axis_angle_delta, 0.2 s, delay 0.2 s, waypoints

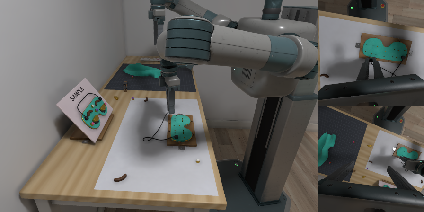R 469 -233 295, 0 0 -100, 0 100 0, 128. L 449 21 66, -6 0 -100, -9 100 1, 15. Base. Camera 621 823 516, -13 -88 -47, -99 15 0

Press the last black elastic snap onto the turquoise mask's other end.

right position: 0.0 0.1 0.0; rotation: -0.32 -0.94 0.09 0.1
left position: -3.0 -2.2 -2.0; rotation: -0.02 0.04 -1.00 16.5; gripper: 0.0
base: -0.1 0.0 0.0
